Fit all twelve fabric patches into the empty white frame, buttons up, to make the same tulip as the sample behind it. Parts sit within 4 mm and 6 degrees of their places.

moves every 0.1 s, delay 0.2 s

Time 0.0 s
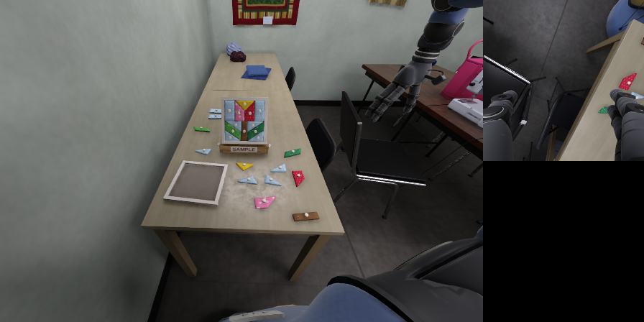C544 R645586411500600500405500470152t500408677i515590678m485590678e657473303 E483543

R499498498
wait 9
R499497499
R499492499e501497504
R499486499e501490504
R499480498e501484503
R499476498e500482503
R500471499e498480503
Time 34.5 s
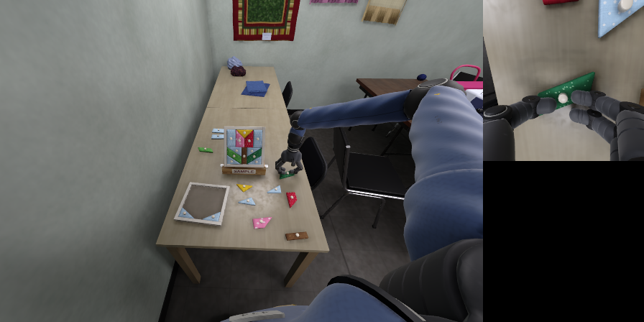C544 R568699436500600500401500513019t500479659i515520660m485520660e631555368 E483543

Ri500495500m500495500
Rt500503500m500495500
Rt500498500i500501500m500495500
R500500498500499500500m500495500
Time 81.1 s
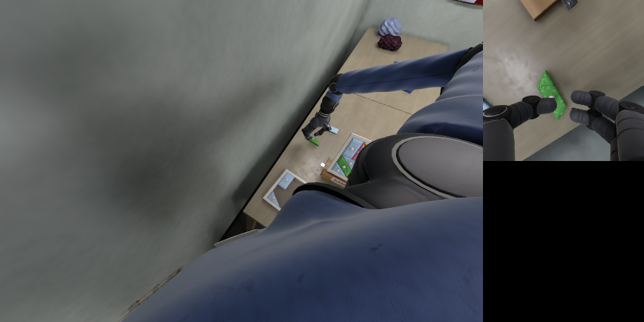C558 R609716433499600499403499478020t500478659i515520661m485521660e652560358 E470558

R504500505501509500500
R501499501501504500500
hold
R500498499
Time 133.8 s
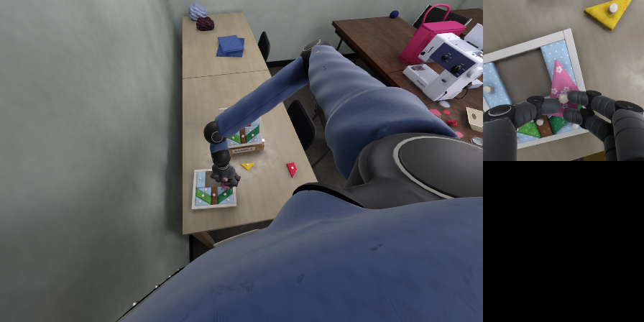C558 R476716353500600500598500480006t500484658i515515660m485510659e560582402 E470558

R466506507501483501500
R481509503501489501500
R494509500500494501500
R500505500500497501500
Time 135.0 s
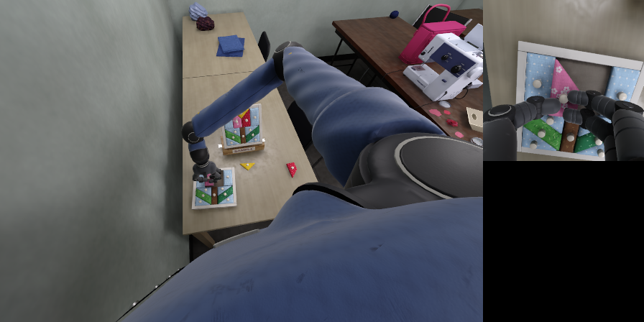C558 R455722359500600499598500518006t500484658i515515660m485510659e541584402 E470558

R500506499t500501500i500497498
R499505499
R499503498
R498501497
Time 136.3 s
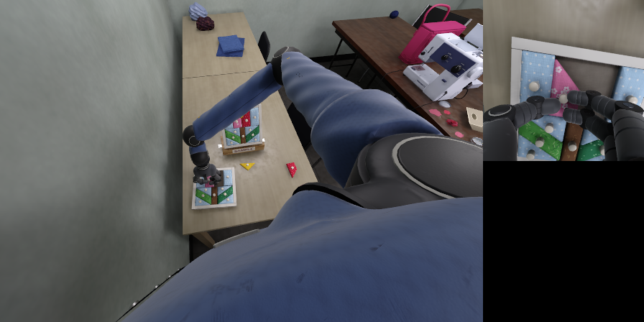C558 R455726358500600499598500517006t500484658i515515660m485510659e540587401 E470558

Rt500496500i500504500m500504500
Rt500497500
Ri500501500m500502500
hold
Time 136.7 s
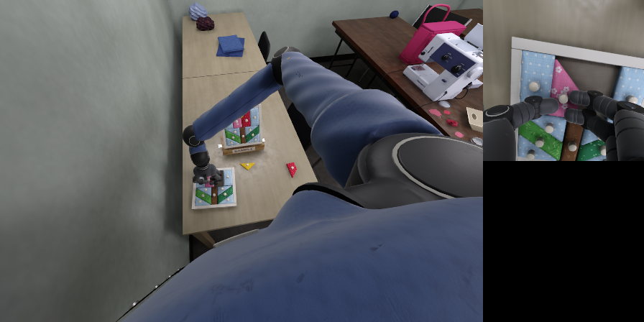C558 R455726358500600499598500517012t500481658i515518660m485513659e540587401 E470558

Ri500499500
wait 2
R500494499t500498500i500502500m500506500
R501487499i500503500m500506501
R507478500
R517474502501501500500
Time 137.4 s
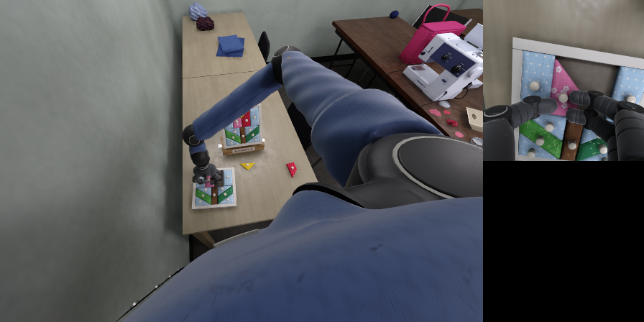C558 R455725358500600500598501517016t500479658i515518660m485516659e540587401 E470558

R534479505500503500500e536483504
R549488507500505499500m500501500e550487502
R557495509500506500500e559490498
R557499509500506500500
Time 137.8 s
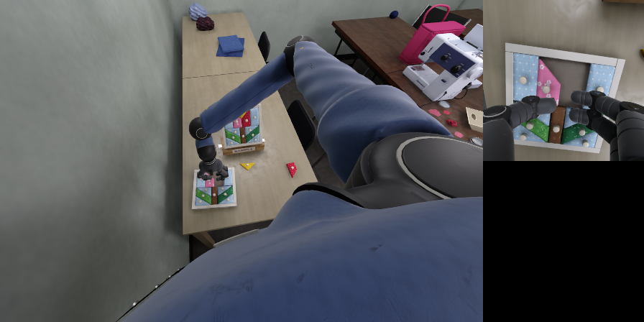C558 R466716360499600500599500514020t500478658i515520660m485520660e550580403 E470558

R558499510500506499500
R558499509499507499500
R558499509499507500500
R559499510500506500500e565490480
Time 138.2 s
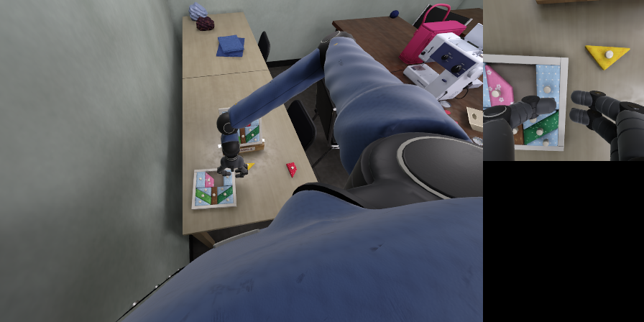C558 R491716365500600500600500505020t500478658i515520660m485520660e576576401 E470558

R558498509500506500500e563486478
R558498509500507500500e561487474
R558499509500507499500e559490471
R558499509500507499500e557490468
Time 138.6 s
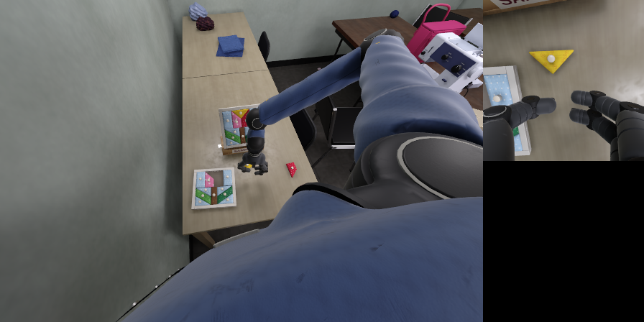C558 R517716370499600500600501495020t500478658i515520660m485520660e604572392 E470558

R558499509500506500500e556487465
R558499509501506500500e551486464
R557499509501507500500
R554498509500506500500
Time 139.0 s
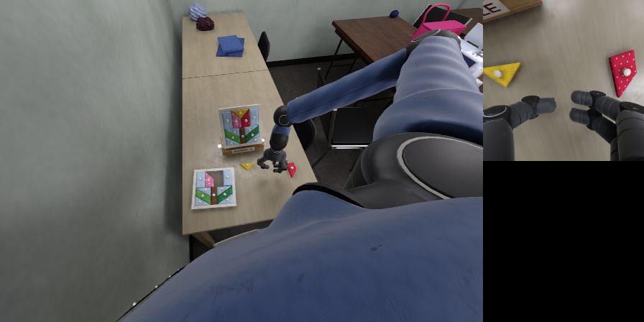C558 R543716375500600500599500485020t500478658i515520660m485520660e629566379 E470558

R548498508500505500500
R538499506500504499500
R524500503500503499500
R514500502501502500500
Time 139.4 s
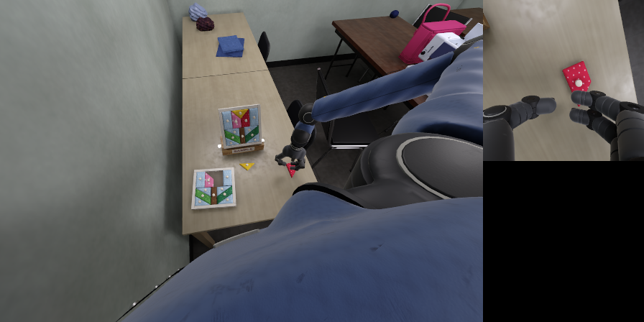C558 R566716379499600500597501476020t500478658i515520660m485520660e648561363 E470558

R506500501
hold
hold
R500503498
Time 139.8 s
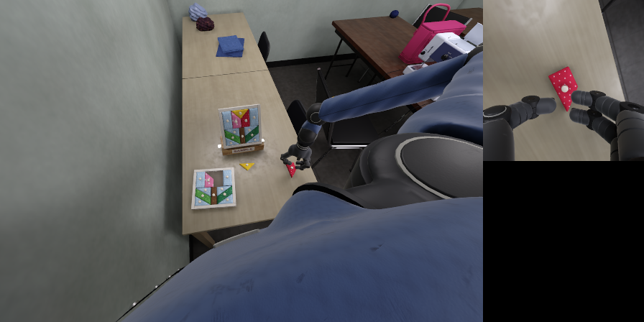C558 R571717381499600500596501474020t500478658i515520660m485520660e653560358 E470558

R501509498
R501514499
R500516500
R500517500
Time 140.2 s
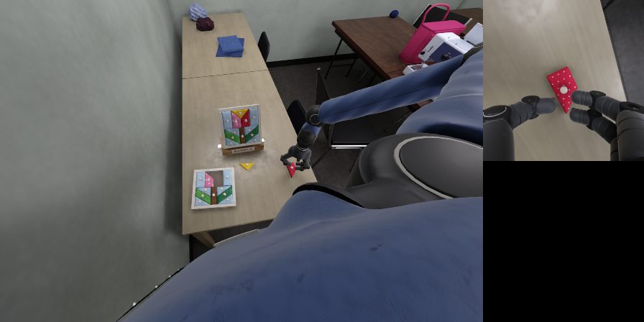C558 R572720380500600500596500474020t500478658i515520660m485520660e652561359 E470558

R500516498
R500511499e492502508
R499506499e494503505
R499502499e498503501
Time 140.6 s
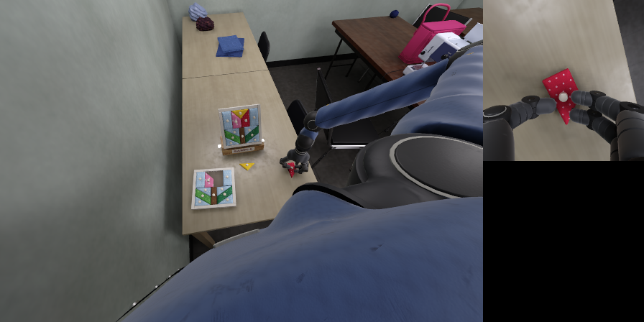C558 R572728380500600500596500474020t500478658i515520660m485520660e649564362 E470558

hold
hold
Rt500504501i500497501m500497501
Rt500505501i500496501m500496501
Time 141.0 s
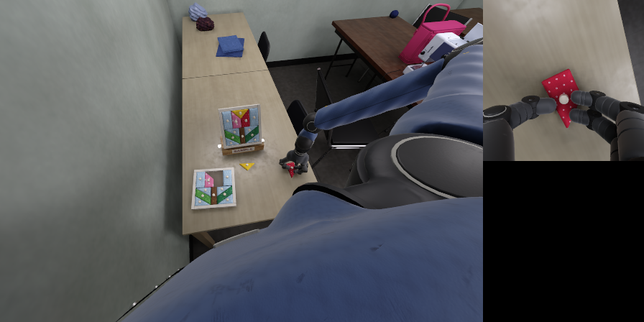C558 R572729381500600500597500474020t500478658i515520659m485520659e647564363 E470558

Rt500505500
Rt500504500i500495500m500495500
Rt500503500i500495500m500495500
Rt500503500i500495500m500495500
Rt500498500i500501500m500495500
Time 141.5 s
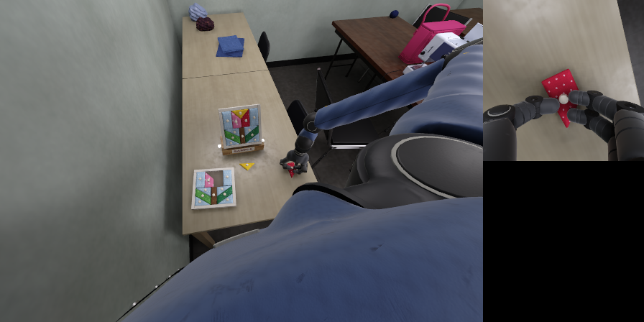C558 R572729381500600500596500474011t500483658i515516660m485516660e647564363 E470558

Ri500501500m500495500
Rm500495500
Rt500502500i500498500m500501500
Rm500502500
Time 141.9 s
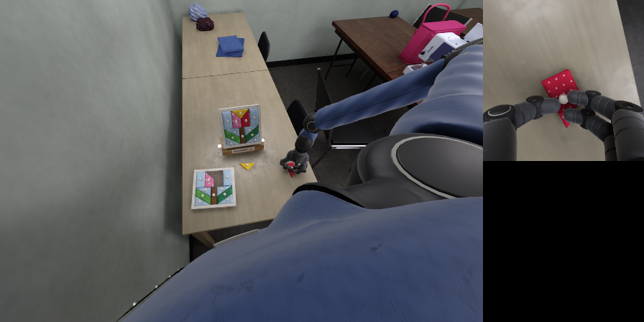C558 R572729381500600500596500474007t500483658i515515660m485510660e647564363 E470558

Rm500502500
hold
Ri500498500
hold
R500499499
R500494499
R499488499
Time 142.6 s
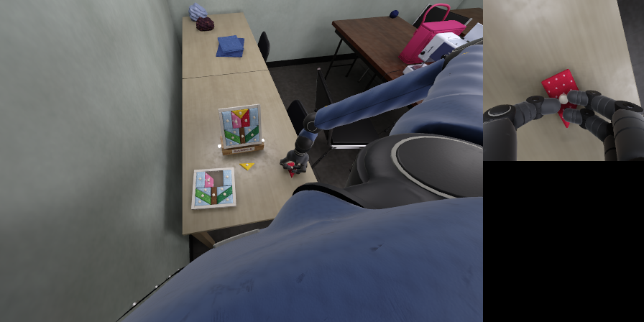C558 R572729381500600500596500474006t500484658i515514660m485510660e647564363 E470558

R494477498500501500500
R488470496500504500500
R475474495500515499500t500502499i500497499m500499500
R463482493499525499500
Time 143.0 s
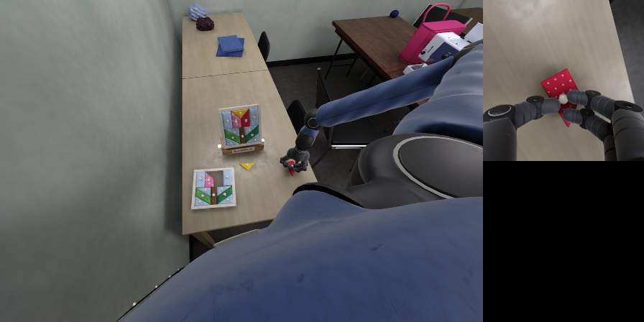C558 R570722380499600501596501472006t500484659i515514660m485510660e650562361 E470558

R460492493499530499500e475506525
R461497494500533500500e474507524
R463498494500534500500e473509522
R465498493500533500500e474510520
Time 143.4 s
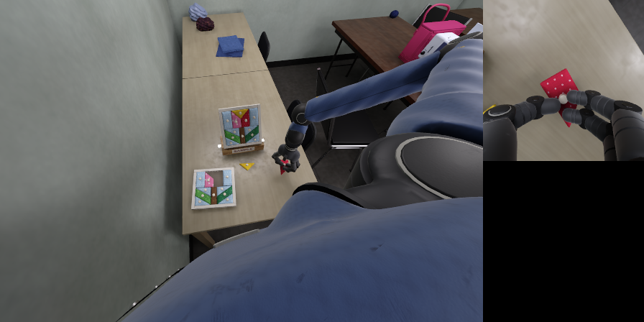C558 R555716378500600500578500438005t500484659i515514660m485509660e644563367 E470558

R464498493500533500500e473510520
R464499492500534500500
R463499493500534500500
R463499493500533500500
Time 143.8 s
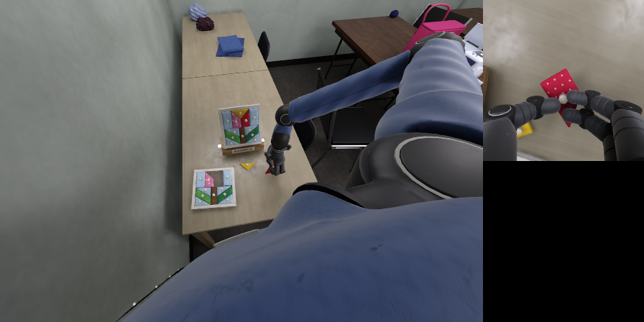C558 R540716375500600500537500407005t500484659i515514660m485509660e631567377 E470558

R464499493500533500500e468511517
R464499493500534500500
R464498493500534500500
R465498493500533499500
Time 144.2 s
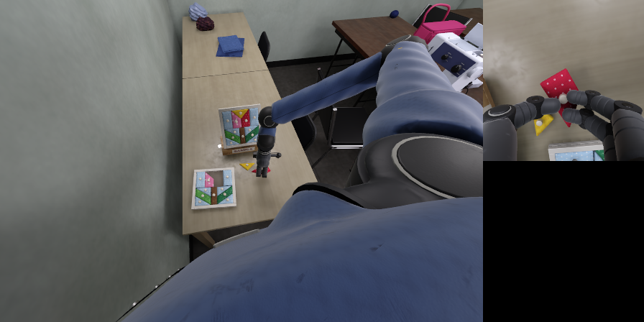C558 R524716373500600500486500401005t500484659i515514660m485509660e618572385 E470558

R464498494500533500500e467510513
R463499494500534500500
R464499493500534500500
R465499492500533500500
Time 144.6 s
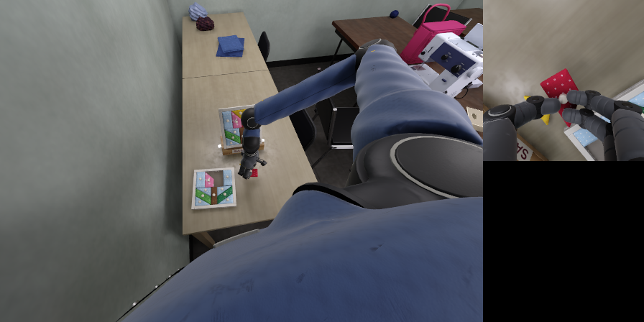C558 R508716370500600500438500421005t500484659i515514660m485509660e603578392 E470558

R464498493501533500500
R464498494501534500500e466511507
R464499493500534500500e466510506
R464499493500533500500
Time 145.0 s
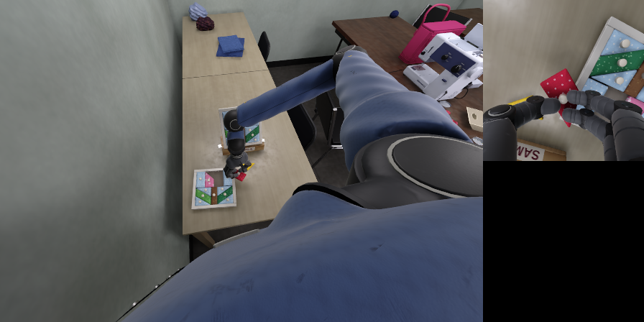C558 R492716367500600500407500462005t500484659i515514660m485509660e588584396 E470558

R465500493500532500500
R467501493501532500500
R472504495501528500500
R479508495500522500500e481511499
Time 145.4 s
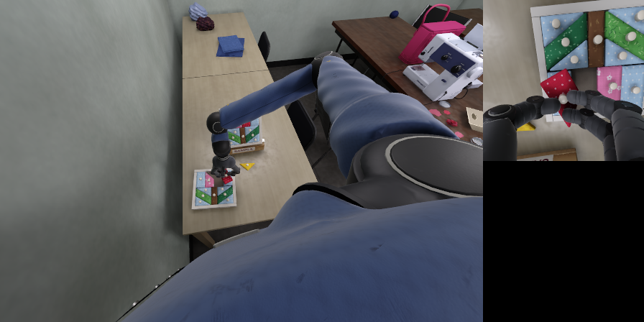C558 R477716365500600500401500513005t500484659i515514660m485509660e573589398 E470558

R489508497500515500500
R496506498501509500500
R500503499501504501500
hold
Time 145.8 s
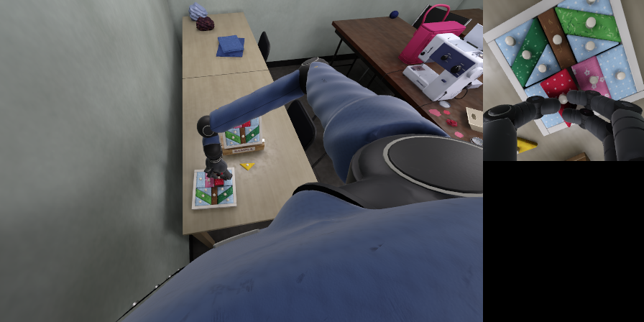C558 R469720363501600500409501542005t500484659i515514660m485509660e564595398 E470558

hold
R499498499500500500500
R499499499
R499501499500503500500
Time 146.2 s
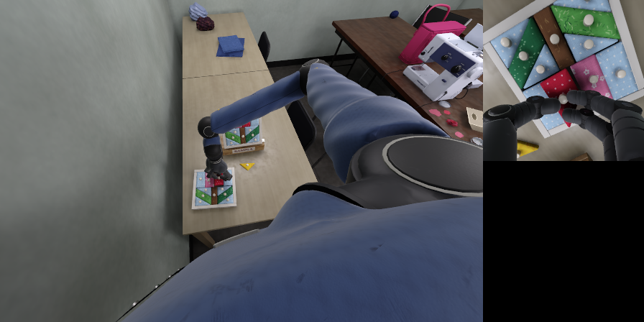C558 R469721363500600500410500544005t500484659i515514660m485509660e564595397 E470558

R499504500500506500500
R499506500
R499507499
R499507498
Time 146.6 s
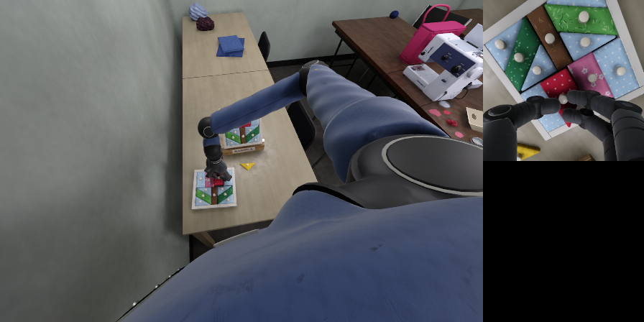C558 R469722364500600500413500548005t500484659i515514660m485509660e564596397 E470558

R500507498
R500505499
R500502499
R501501498
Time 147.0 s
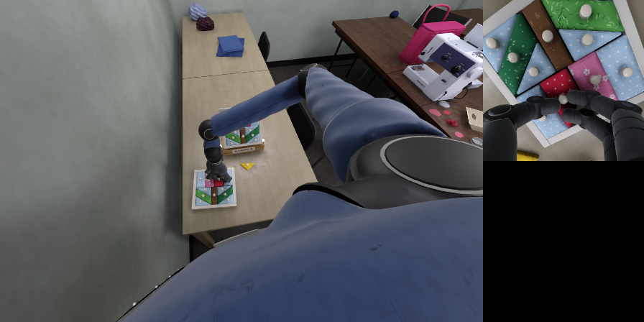C558 R469726364500600500412500548005t500484659i515514660m485509660e564599396 E470558

hold
R501499498
hold
R500499498
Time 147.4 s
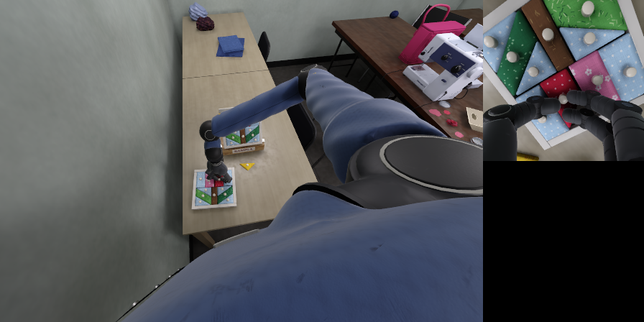C558 R469727364500600500412500548005t500484659i515514660m485509660e564599396 E470558

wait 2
Rt500501500i500499500
Rt500499500i500501500m500501500
Rt500498500i500502500m500503500
Rt500496500i500504500m500504500
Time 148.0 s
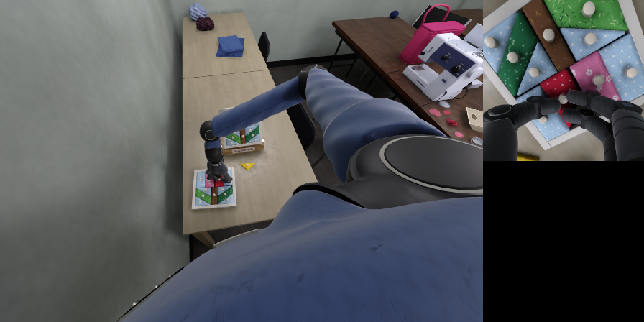C558 R469727363500600500412500548005t500484659i515514660m485509660e564599396 E470558

Rt500496500i500504500m500505500
Rm500503500
Rt500499500i500502500
hold
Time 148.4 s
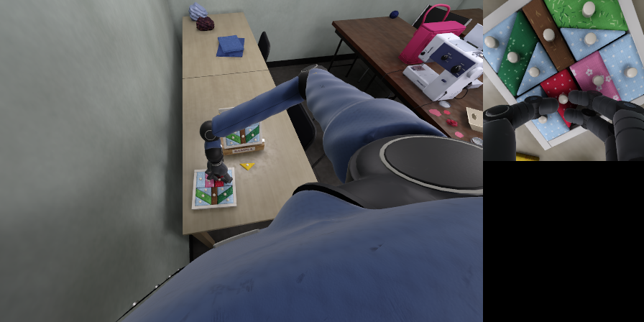C558 R469727363500600500412500548012t500481659i515517660m485512659e564599396 E470558

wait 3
R500494499t500498500i500503500m500506500
R500488499
R504480502i500501500
R512475507e514483504
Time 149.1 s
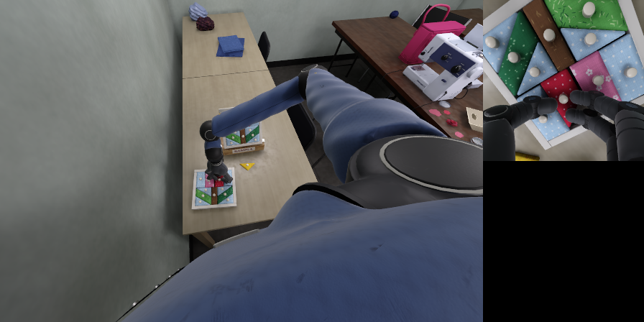C558 R469726363500600500412500548015t500479659i515519660m485515660e565599396 E470558

R525479515e529478503
R536487522500499499500
R543493526
R545498526499499500500
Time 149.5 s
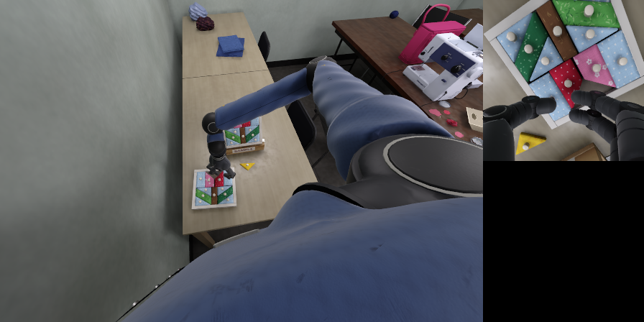C558 R476717367500600500412500548020t500478659i515520660m485520660e572592398 E470558

R544499526500498500500
R542499526e543486489
R536499522500499500500e535486490
R529499517
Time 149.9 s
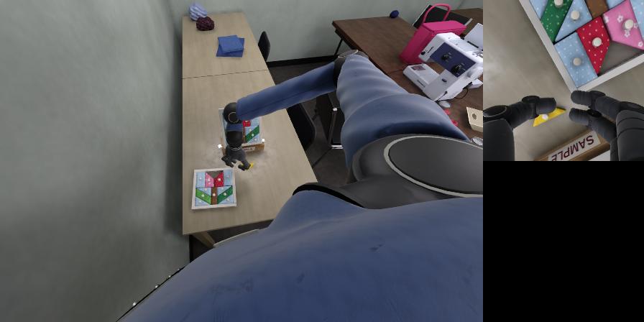C558 R494716380500600500411500546020t500478659i515520660m485520660e592586394 E470558

R519500511
R511500506
R505500502
hold
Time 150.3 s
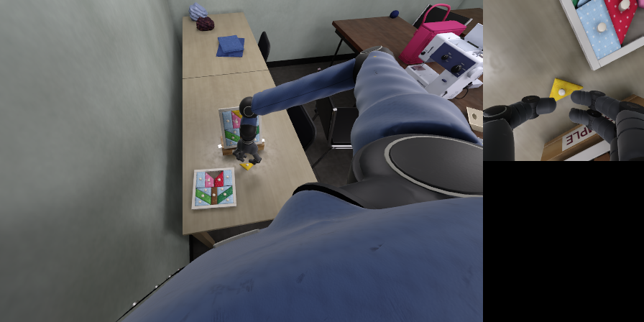C558 R507716388500600500411500545020t500478659i515520660m485520660e604582390 E470558

hold
hold
R499503499
R499508499500499500500
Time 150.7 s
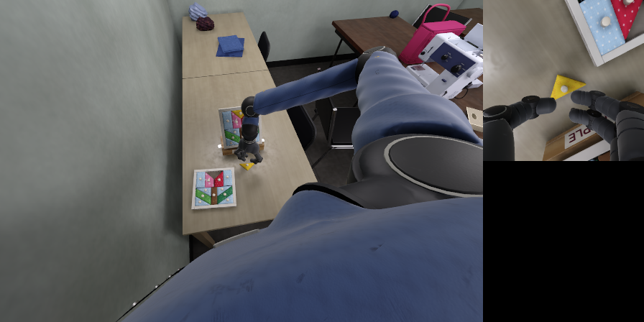C558 R509717389500600500411500545020t500478659i515520660m485520660e606582389 E470558

R499513499
R499516499
R499517499
R499516499
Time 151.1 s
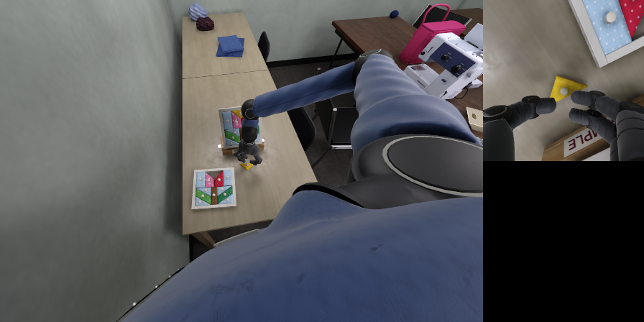C558 R509722389500600499411500545020t500478659i515520660m485520660e605584389 E470558

R499512499e497505500
R500507499e498503500
Re500501500
hold
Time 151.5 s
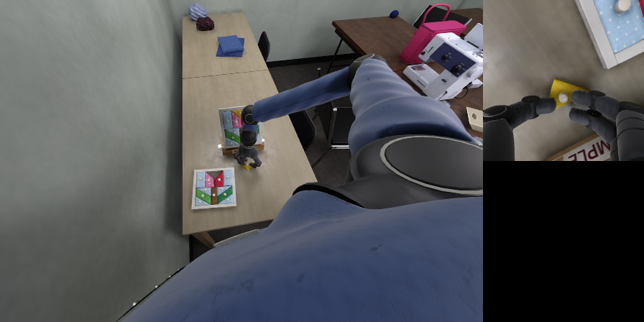C558 R508729389500600499411500545020t500478659i515520660m485520660e602587389 E470558

Ri500501500m500501500
Rt500506500i500496500m500496500
Ri500495500
hold
Rt500504500i500495500m500496500
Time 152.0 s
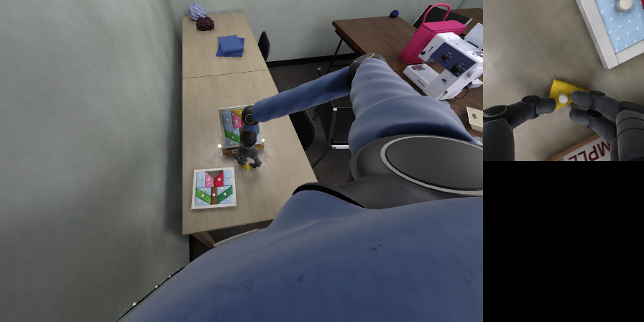C558 R508729389500600500411500545019t500478659i515520660m485520660e602587390 E470558

Ri500495500m500496500
Rt500498500i500500501m500496500
Ri500501500m500496501
Rm500496501
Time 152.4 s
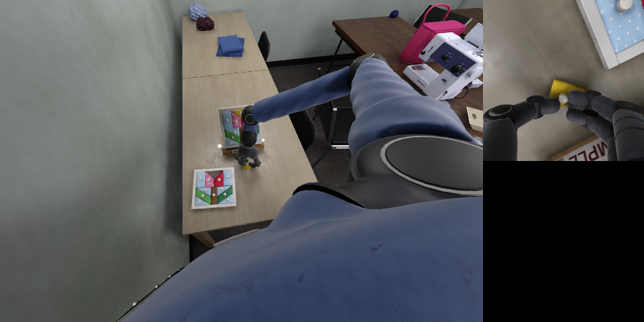C558 R508728389500600500411500545008t500484659i515515660m485514660e602587390 E470558

Rm500495500
Rt500501500i500499500m500500499
Rt500503499i500498499m500500499
hold
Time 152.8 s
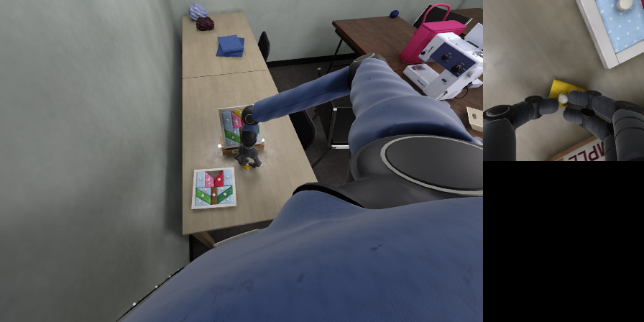C558 R508729389500600499411500545008t500482659i515515660m485510661e602587389 E470558

hold
R499494499i500498500
R499487498
R495476497m500499500
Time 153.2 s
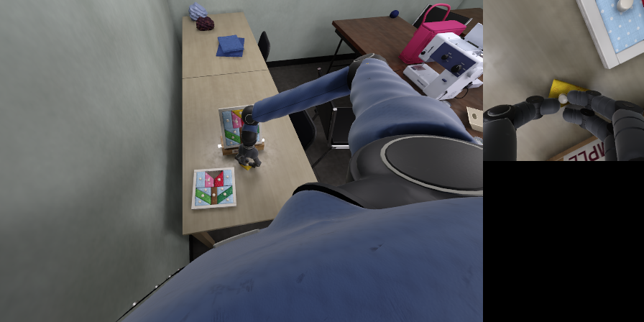C558 R508729389500600500411500545006t500484658i515514660m485510660e602587389 E470558

R487470495i500498499
R469474490
R452484485t500502500e459504515
R444492482500501499500i500498499e447508516
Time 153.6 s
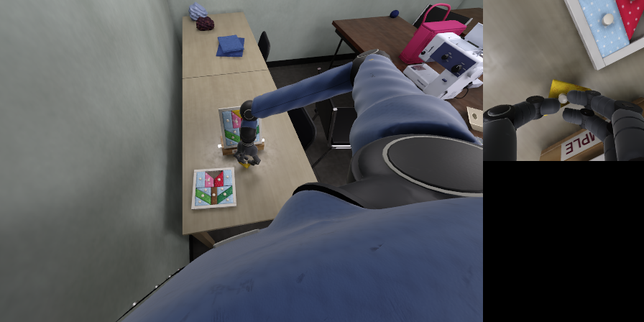C558 R506720388500600500411500545006t500484658i515514660m485509660e603584390 E470558

R442497482e445510514
R444499482
R446499482
R454502484
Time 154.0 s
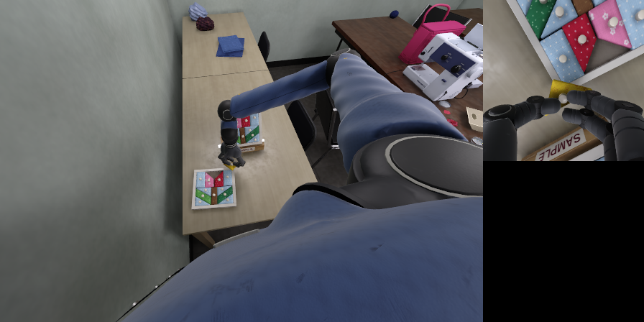C558 R483716381500600500411500545005t500484659i515514660m485509660e581587397 E470558

R463506487
R480509492e479507500
R493509496
R499505499
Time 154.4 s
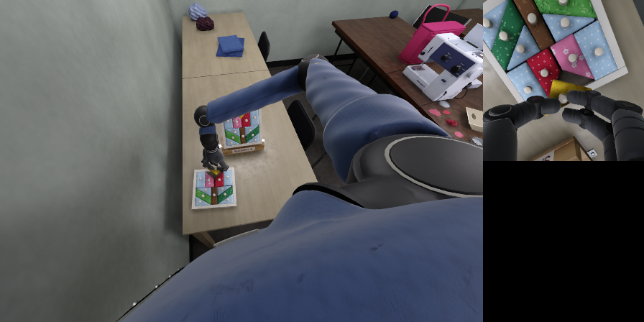C558 R463718375500600499411501545005t500484659i515514660m485509660e561593399 E470558

hold
hold
hold
R500501498500503500500
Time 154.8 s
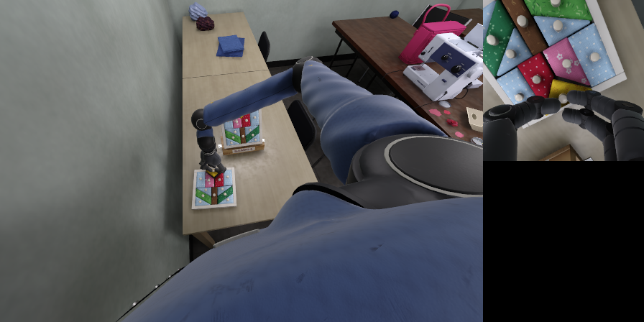C558 R461720374500600500411500545005t500484659i515514660m485509660e558594398 E470558

R500504498500505500500
R500506499
R500507500501501500500
R500508499
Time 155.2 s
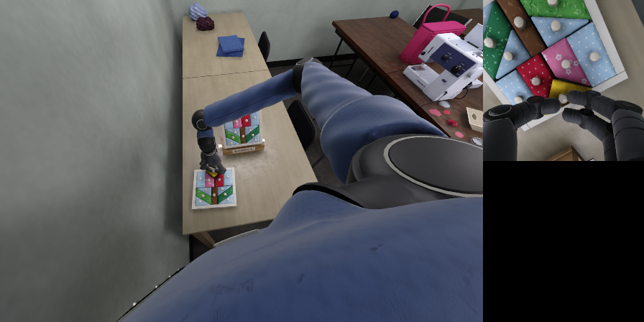C558 R461722374500600499413500549005t500484659i515514660m485509660e559595398 E470558

R499507498
R499505498
R500503499
R500501499
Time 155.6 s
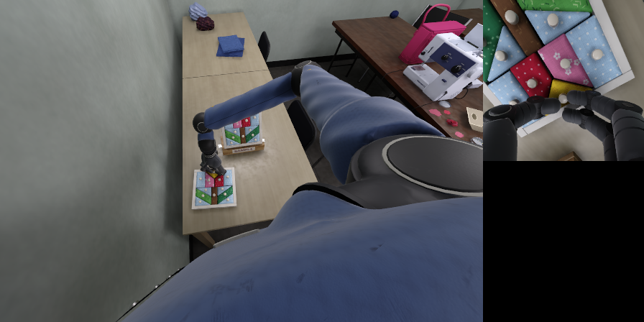C558 R461725374500600500413500550005t500484659i515514660m485509660e558597397 E470558

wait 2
Ri500499500
Rt500499500i500499500
Rt500498500i500502500m500502500
Rt500497500i500503500m500503500
Rt500496500i500505500m500505500
Rt500496500
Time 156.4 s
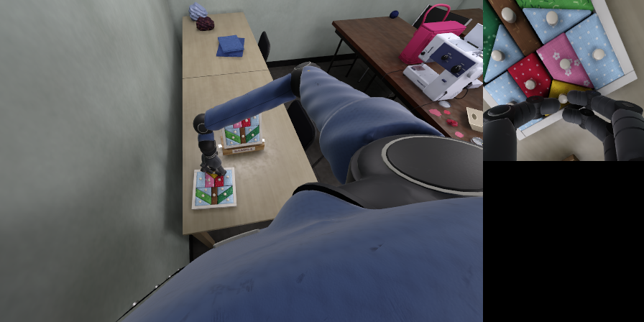C558 R461727374500600500413500550007t500483659i515515660m485510660e558598397 E470558

Ri500504500
Rt500498500
hold
hold
hold
